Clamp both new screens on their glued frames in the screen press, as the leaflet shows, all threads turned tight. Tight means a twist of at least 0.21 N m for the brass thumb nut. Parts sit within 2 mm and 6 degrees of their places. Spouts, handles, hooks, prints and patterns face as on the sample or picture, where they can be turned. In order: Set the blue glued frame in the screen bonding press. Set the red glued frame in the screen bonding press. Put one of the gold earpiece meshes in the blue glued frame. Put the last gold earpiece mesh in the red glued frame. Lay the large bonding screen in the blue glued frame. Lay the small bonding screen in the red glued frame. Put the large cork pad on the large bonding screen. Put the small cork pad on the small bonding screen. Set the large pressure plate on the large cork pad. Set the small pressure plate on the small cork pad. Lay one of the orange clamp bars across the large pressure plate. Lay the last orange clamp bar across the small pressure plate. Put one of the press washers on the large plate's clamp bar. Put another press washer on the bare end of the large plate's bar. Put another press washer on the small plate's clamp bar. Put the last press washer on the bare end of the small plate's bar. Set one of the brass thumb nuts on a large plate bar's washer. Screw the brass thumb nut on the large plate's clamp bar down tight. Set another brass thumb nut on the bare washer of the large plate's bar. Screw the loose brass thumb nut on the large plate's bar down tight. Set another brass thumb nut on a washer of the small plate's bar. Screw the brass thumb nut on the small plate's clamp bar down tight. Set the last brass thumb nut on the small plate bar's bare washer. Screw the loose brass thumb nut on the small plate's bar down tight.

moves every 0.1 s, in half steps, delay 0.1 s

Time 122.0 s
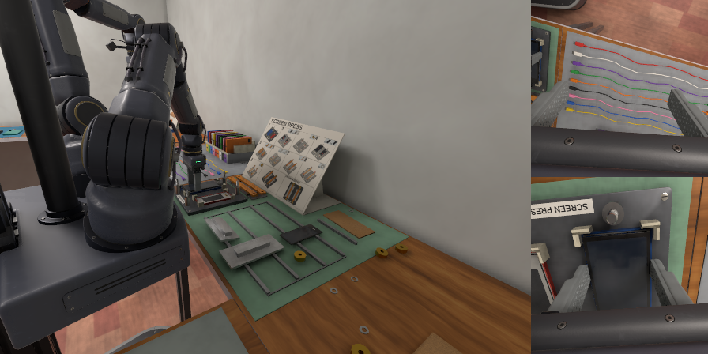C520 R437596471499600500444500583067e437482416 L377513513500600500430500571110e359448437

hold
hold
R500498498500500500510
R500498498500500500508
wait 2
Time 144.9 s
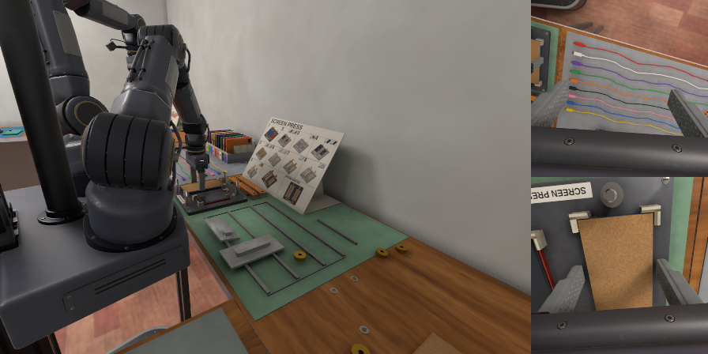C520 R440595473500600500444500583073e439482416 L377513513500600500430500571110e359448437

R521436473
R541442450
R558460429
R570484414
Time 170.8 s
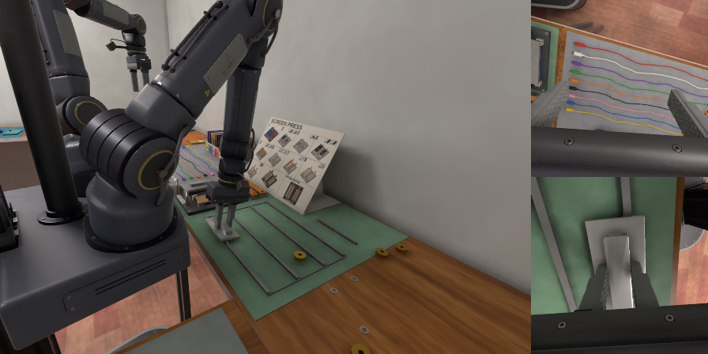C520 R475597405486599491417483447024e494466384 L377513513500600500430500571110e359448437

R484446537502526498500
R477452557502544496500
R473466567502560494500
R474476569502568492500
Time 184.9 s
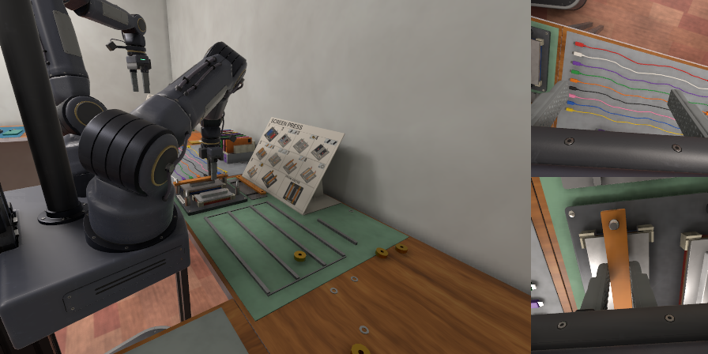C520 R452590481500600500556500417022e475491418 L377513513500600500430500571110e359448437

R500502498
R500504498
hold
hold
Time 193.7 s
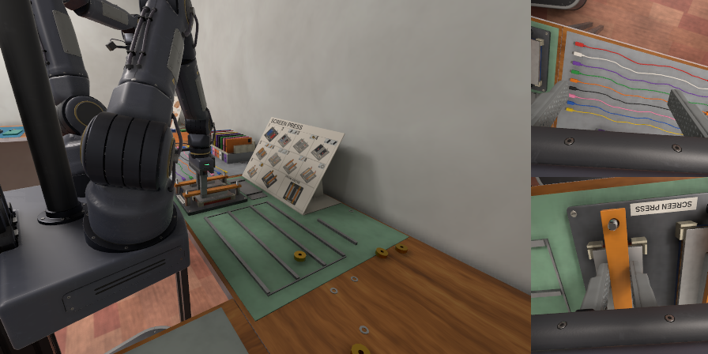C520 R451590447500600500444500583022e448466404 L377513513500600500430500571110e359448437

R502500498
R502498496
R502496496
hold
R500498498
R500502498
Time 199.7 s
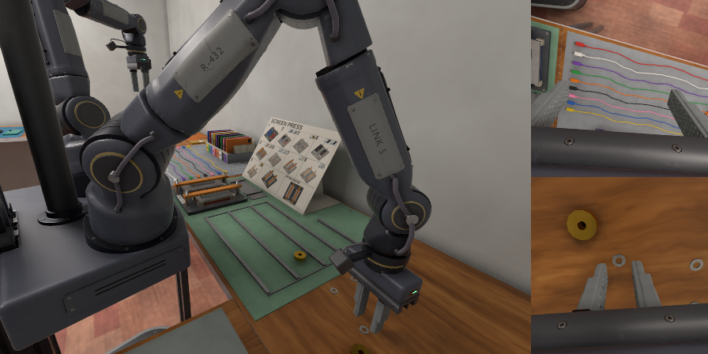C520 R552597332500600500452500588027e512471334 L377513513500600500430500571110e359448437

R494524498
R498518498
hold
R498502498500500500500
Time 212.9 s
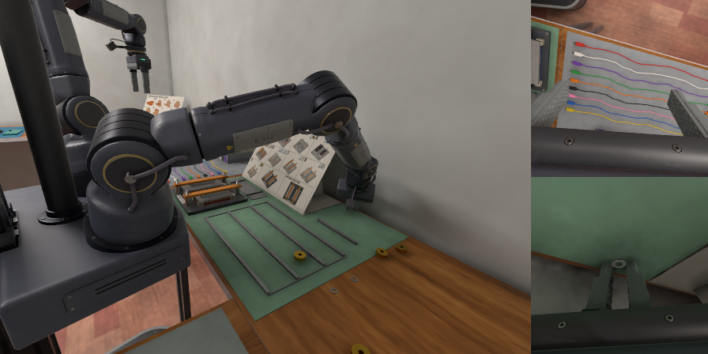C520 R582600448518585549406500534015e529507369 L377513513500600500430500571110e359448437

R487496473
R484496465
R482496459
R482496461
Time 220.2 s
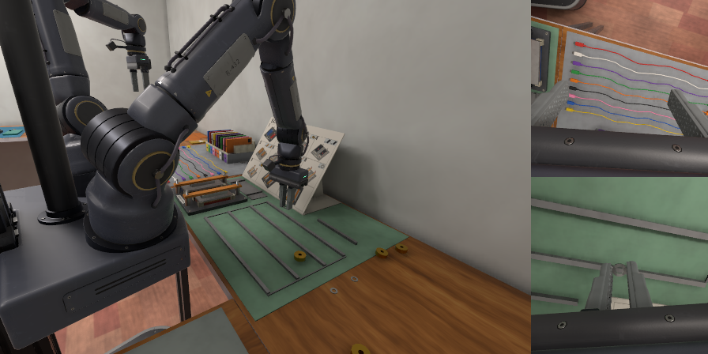C520 R518589425500600500424500564016e498468382 L377513513500600500430500571110e359448437

R384486536500504502500
R384486538
R384484540500502500500
R384484542500504500500
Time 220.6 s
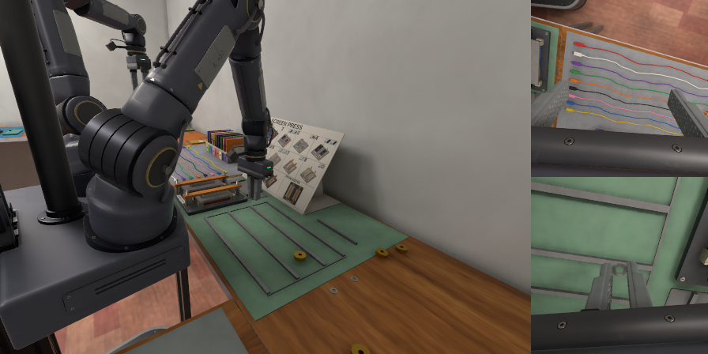C520 R493586434500600500425500566016e484463389 L377513513500600500430500571110e359448437

R382484544
R388486542500502502500
R386486542500502500500
R388484544502504500500
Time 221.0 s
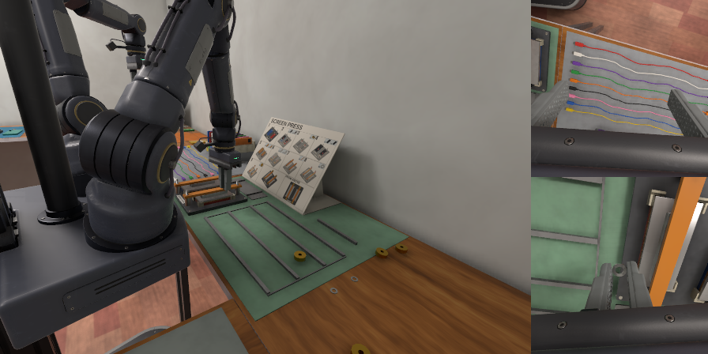C520 R468583443500600500427500568016e469462396 L377513513500600500430500571110e359448437

R388484546
R386486546500502502500
R390488546
R400490541500502500500
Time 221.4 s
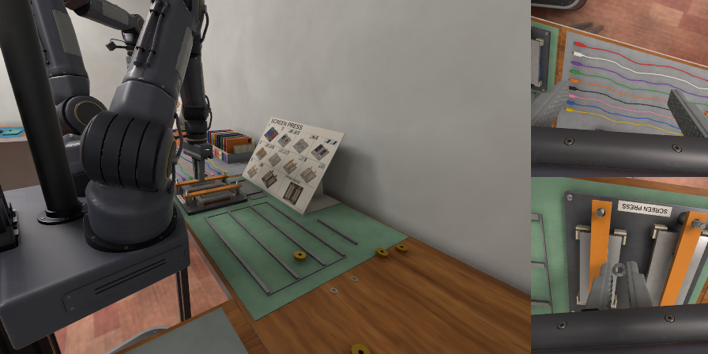C520 R444580454500600500428500570016e454464401 L377513513500600500430500571110e359448437

R412496537
R439504523
R465510512
R488508503
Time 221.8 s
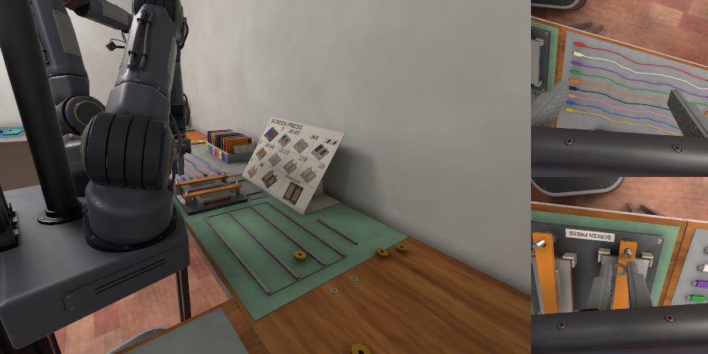C520 R426579462501600500429501570016e442468406 L377513513500600500430500571110e359448437

R498502500502500502500
hold
R500498498
R500500498
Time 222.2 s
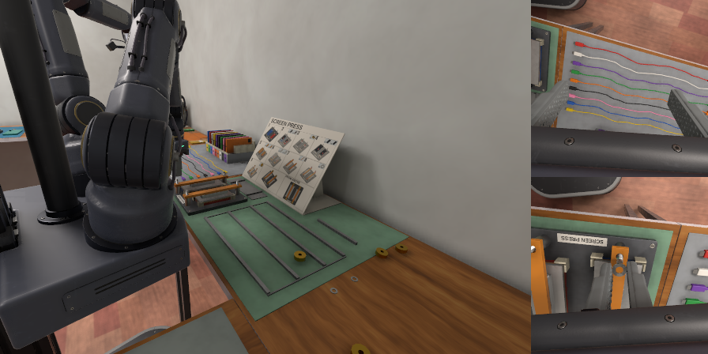C520 R424581463500600500429500570016e442469407 L377513513500600500430500571110e359448437

R500508498
R500518498
R500522498
R500520498
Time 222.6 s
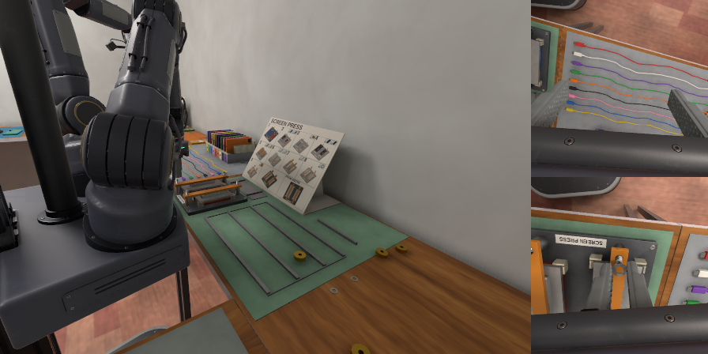C520 R424583463500600500429500570016e441470408 L377513513500600500430500571110e359448437

R500518498
R500516498
R500514498
R500512498
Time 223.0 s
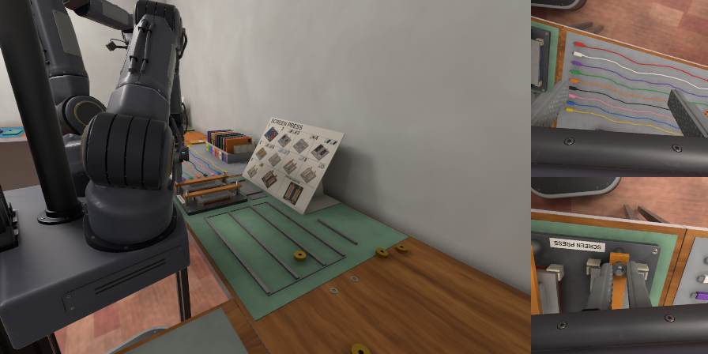C520 R424587463500600500429500570015e441473410 L377513513500600500430500571110e359448437

R500508496
hold
hold
R500498498
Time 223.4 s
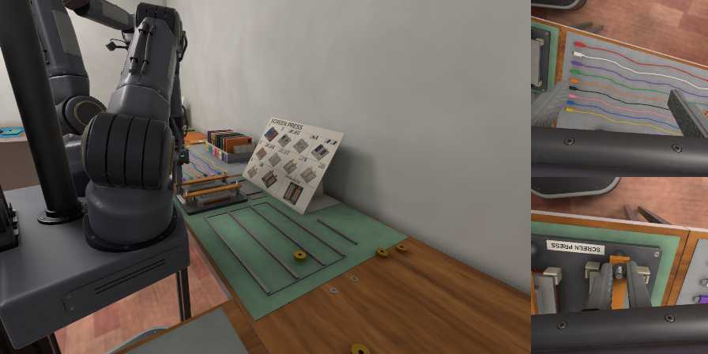C520 R424589463500600500429500570015e440474410 L377513513500600500430500571110e359448437

R500498498500500500507
hold
hold
hold
hold
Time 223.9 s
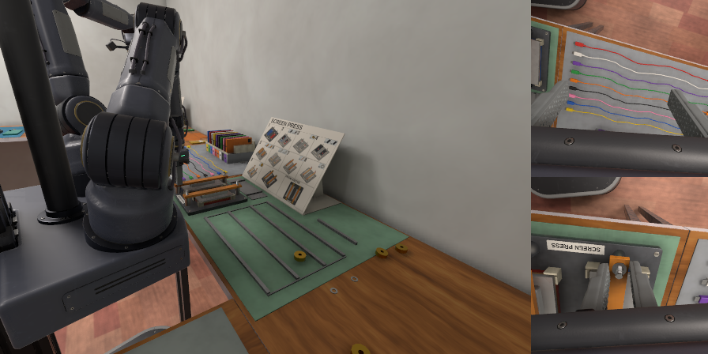C520 R424589463500600500429500570022e440474410 L377513513500600500430500571110e359448437

hold
R502486496
R506472494500500500504
R519460483500498500500
R537456470500496500500
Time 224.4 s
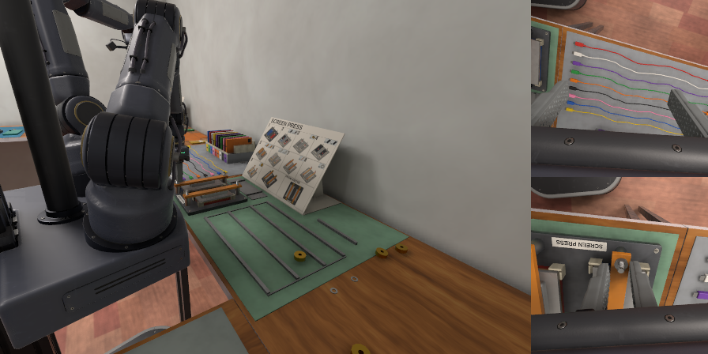C520 R425585462500600500429500570022e441472409 L377513513500600500430500571110e359448437

R562468453500494500500
R583486438500492500500
R592498429500488500500
R598504425500486498500
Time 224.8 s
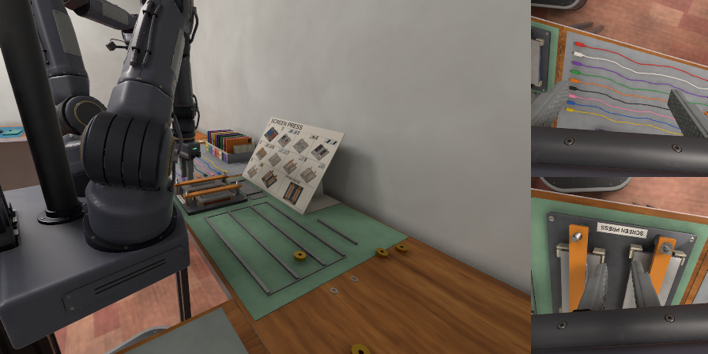C520 R439580452500600500425500566026e450464401 L377513513500600500430500571110e359448437

R598506427500486498500
R596506427500484500500
R596504427500484500500
R598506425500484500500
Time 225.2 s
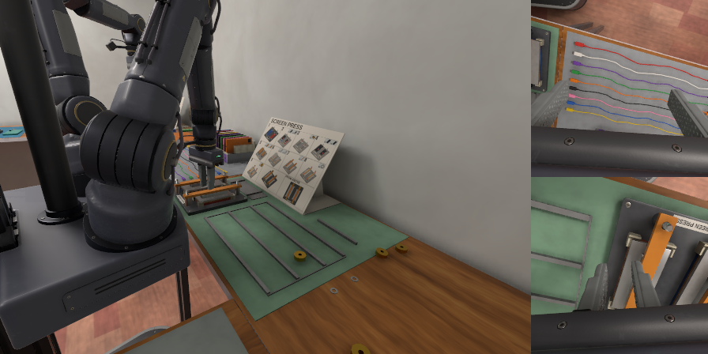C520 R460581436500600501418499557026e463458393 L377513513500600500430500571110e359448437

R594506427500482500500
R594506429498482498500
R596504427498480498500
R596504427500480500500
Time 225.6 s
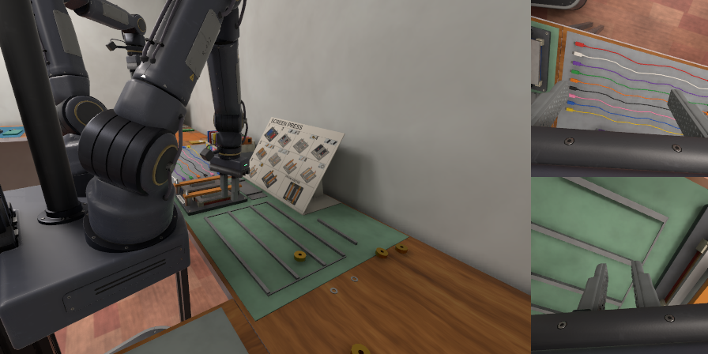C520 R480583421500600500411500546026e477456383 L377513513500600500430500571110e359448437

R596506427500482500500
R596506429500482498500
R596506427500480498500
R596506427500480500500
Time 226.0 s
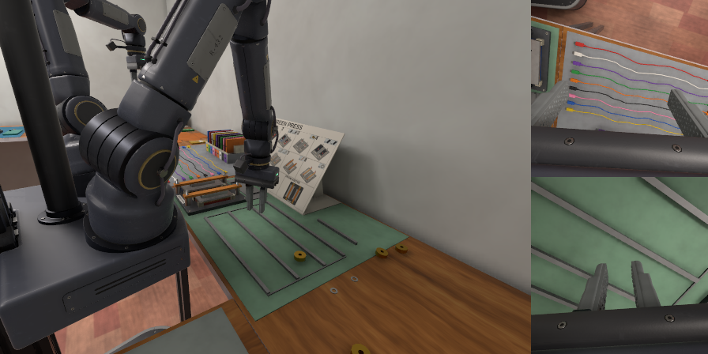C520 R501584405500600500406500533026e490457370 L377513513500600500430500571110e359448437

R596506427500482500500
R596504427500482498500
R596506427500482498500
R594506429500484500500
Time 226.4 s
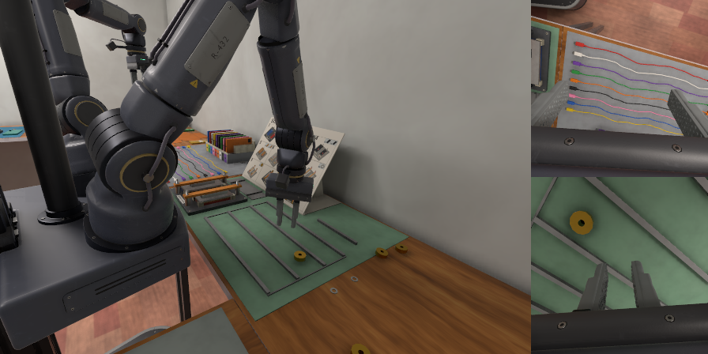C520 R521586390500600501402500520026e499459356 L377513513500600500430500571110e359448437

R598506427500484500500
R596506427500486498500
R596508429500488498500
R591512431500488500500
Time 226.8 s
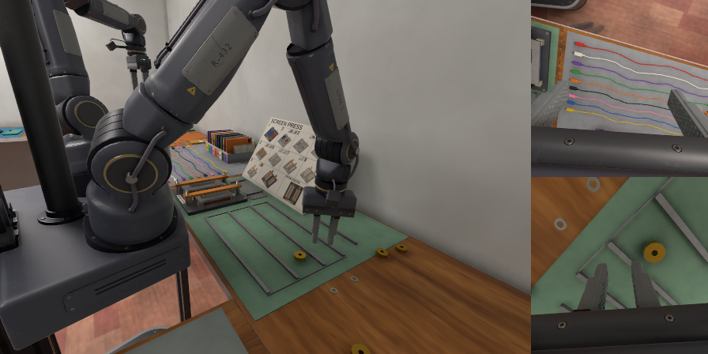C520 R542587375500600501400500509026e506464346 L377513513500600500430500571110e359448437

R573528442498492500500
R554542457500494498500
R529542478
R512530491
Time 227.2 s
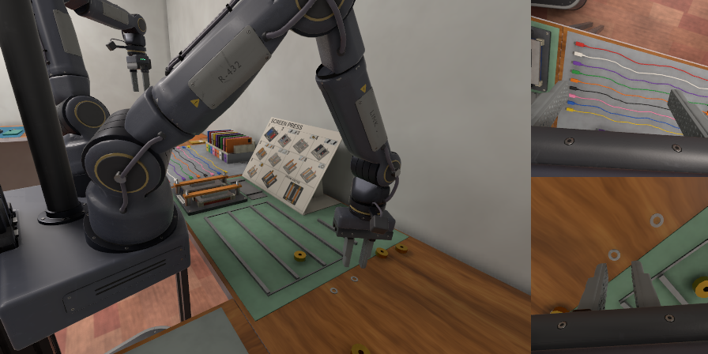C520 R556594364500600500400500504026e514472340 L377513513500600500430500571110e359448437

R502514498
hold
R498500500
hold
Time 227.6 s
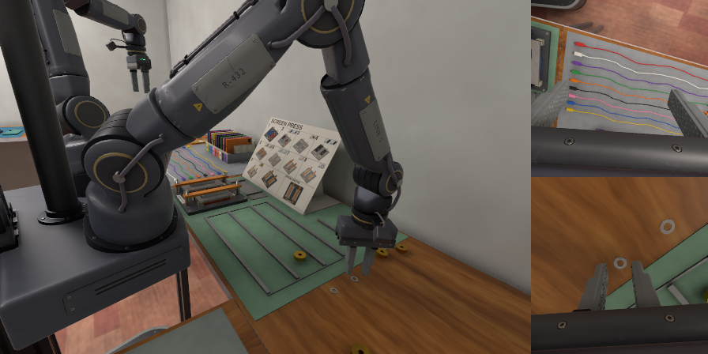C520 R557597363500600501400500503026e516475340 L377513513500600500430500571110e359448437

hold
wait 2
R496498500
hold
hold
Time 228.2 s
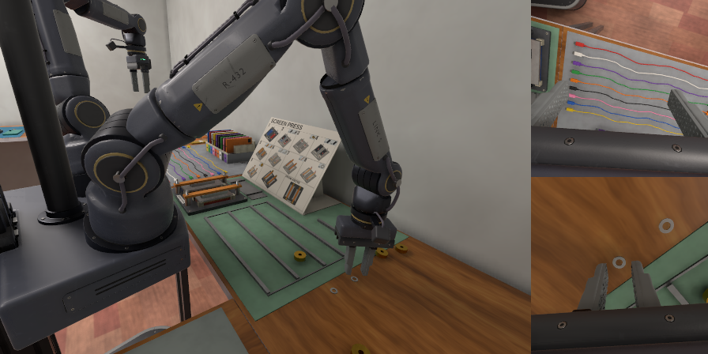C520 R557597364500600500400500503026e516475341 L377513513500600500430500571110e359448437

hold
R500512498498500500500
R500524498
R500526500
R500518500
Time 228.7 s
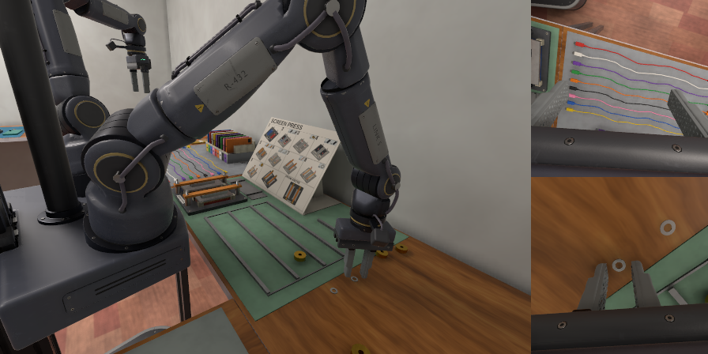C520 R557600363500600499400500503026e518477342 L377513513500600500430500571110e359448437

hold
R498502498
R498502498500500500488
hold
hold
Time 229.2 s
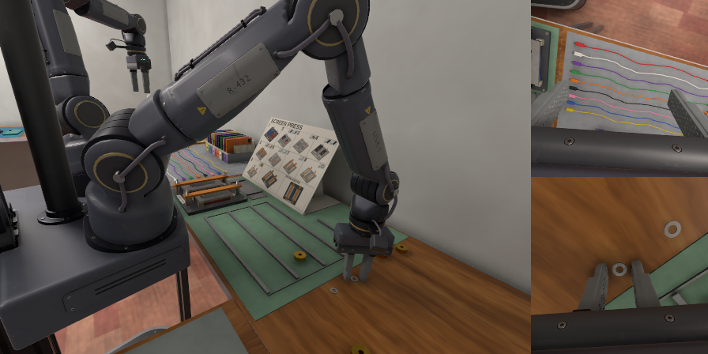C520 R557602364500600500400500503026e519478342 L377513513500600500430500571110e359448437

hold
hold
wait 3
R496490502
R491476511
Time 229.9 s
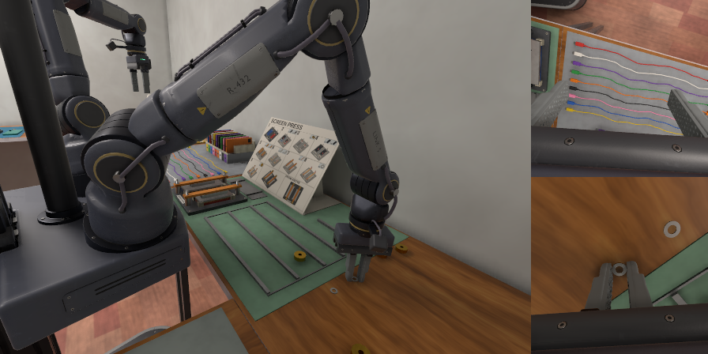C520 R557602364500600500400500503016e519478342 L377513513500600500430500571110e359448437

R472466534
R451468559
R436478581500498500500
R425490596
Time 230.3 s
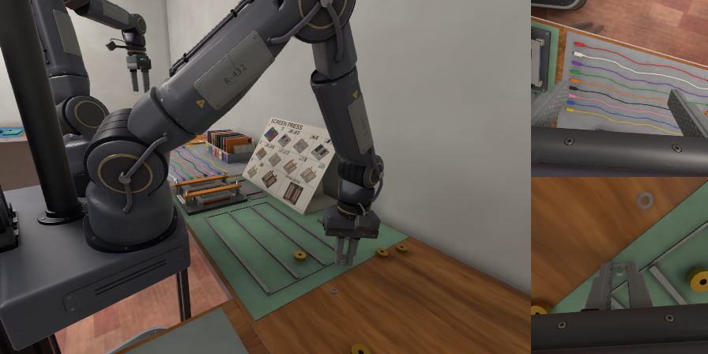C520 R550596373500600500400500503016e515473345 L377513513500600500430500571110e359448437

R421498598
R421500598
R421500598500498502500
R423498598
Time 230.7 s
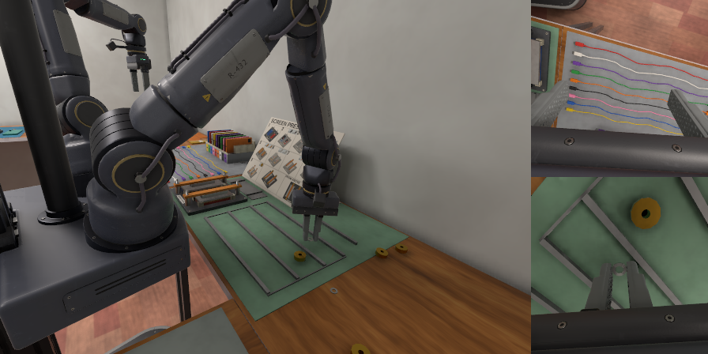C520 R534596394500600499400500502016e510470360 L377513513500600500430500571110e359448437

R419498600502498500500
R421498598
R421498598500498500500
R423498598
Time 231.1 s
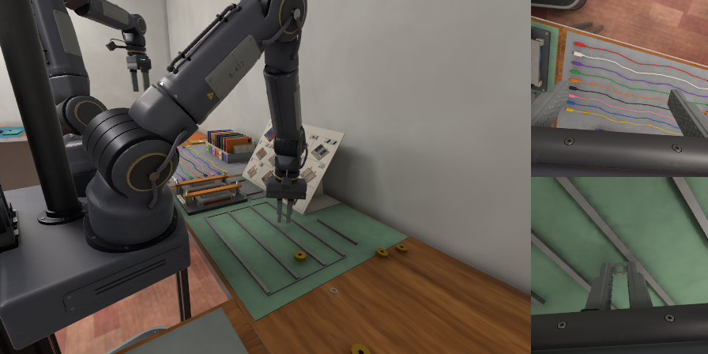C520 R517595416500600500400500501016e504469376 L377513513500600500430500571110e359448437

R421496598
R421490598502498500500
R425476594
R425464596
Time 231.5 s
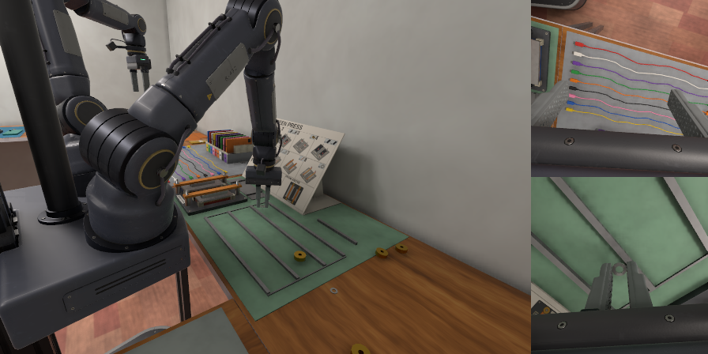C520 R501594437500600499400500500016e495471391 L377513513500600500430500571110e359448437

R429454590
R430446588500498500500
R438450577
R447460567
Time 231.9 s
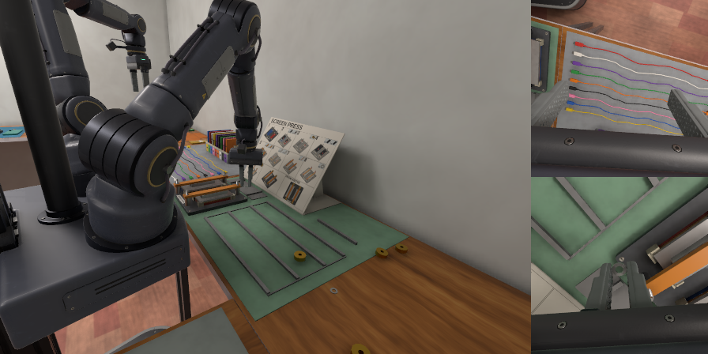C520 R486584457501600499400501499016e484472399 L377513513500600500430500571110e359448437

R462478546
R479496525
R490502509
hold
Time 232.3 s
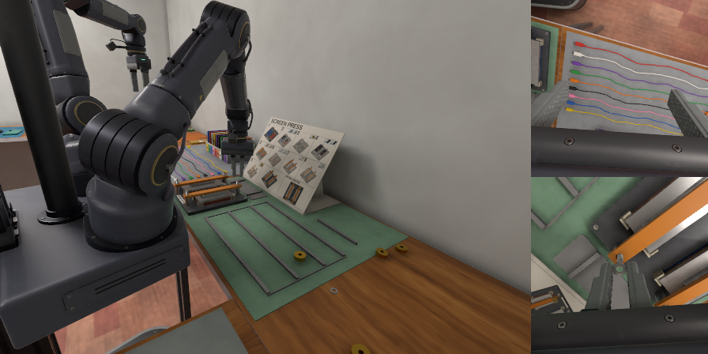C520 R479581466500600499400500499016e479473404 L377513513500600500430500571110e359448437

hold
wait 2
R502498496
R504498496
hold
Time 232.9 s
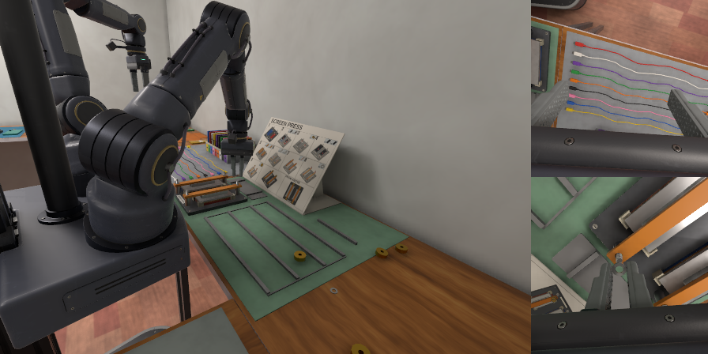C520 R479581466500600499400500499016e478474404 L377513513500600500430500571110e359448437

hold
hold
R500510496502498502500
R498520496
R498524496
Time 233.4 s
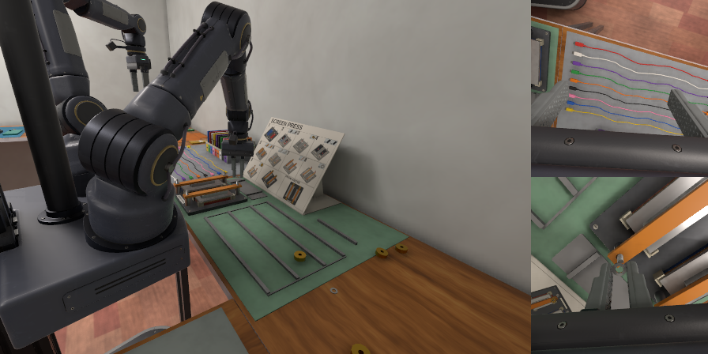C520 R479582466500600500400500498016e479474404 L377513513500600500430500571110e359448437

R500520498
R502518496
R502516498
R500514498
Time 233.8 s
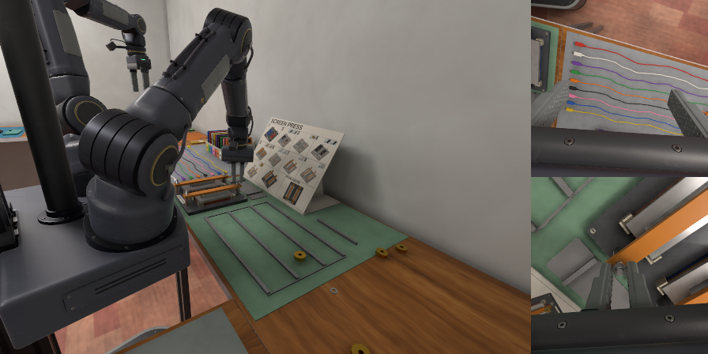C520 R479587466499600500400499498016e480476406 L377513513500600500430500571110e359448437

R500512498
R500508496500500500497
hold
hold
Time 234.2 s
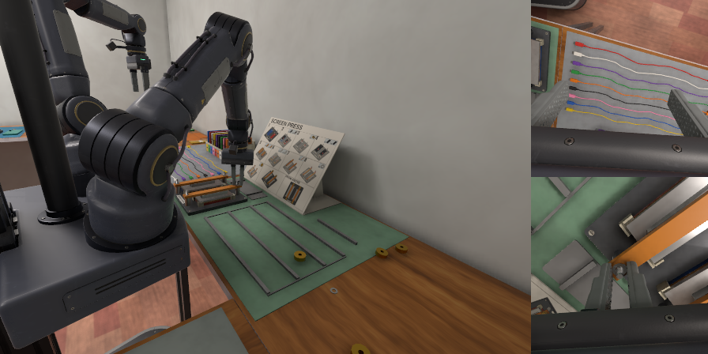C520 R479589466499600500400499498016e480478407 L377513513500600500430500571110e359448437

hold
hold
hold
R500498498500500500507
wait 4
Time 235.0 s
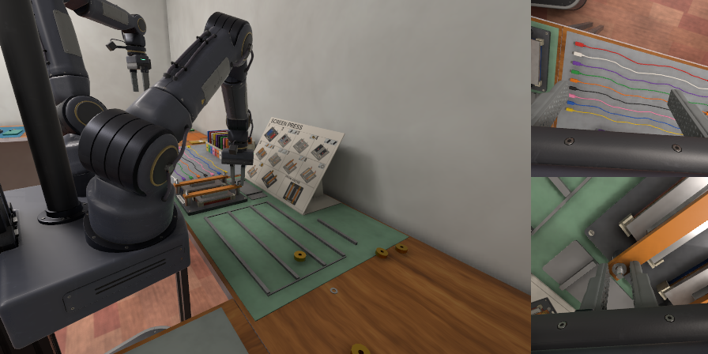C520 R479589466499600500400499498023e480478407 L377513513500600500430500571110e359448437

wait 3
R502486494
R505474486500500500504
R516468459
R528470428
